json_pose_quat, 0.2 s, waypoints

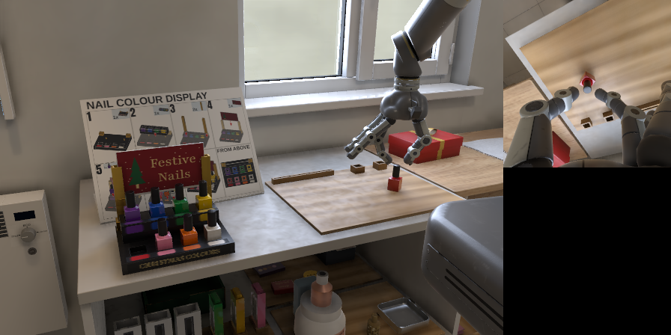R 717 -145 903, 0 0 -100, 30 96 0, 28, tips 0 -27 175, 30 124 157, 0 24 178, -30 123 158. Camera -232 450 1260, 92 -20 -34, -21 -98 -1
{"arm": {"position": [0.717, -0.145, 0.903], "rotation": [0.002, 0.149, 0.989, 0.000], "gripper": 0.028, "thumb": [0.000, -0.027, 0.175], "index": [0.030, 0.124, 0.157], "middle": [0.000, 0.024, 0.178], "ring": [-0.030, 0.123, 0.158]}}

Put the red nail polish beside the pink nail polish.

{"arm": {"position": [0.717, -0.144, 0.889], "rotation": [0.001, 0.144, 0.990, -0.001], "gripper": 0.019, "thumb": [0.000, -0.023, 0.175], "index": [0.030, 0.124, 0.158], "middle": [0.000, 0.019, 0.178], "ring": [-0.030, 0.125, 0.157]}}
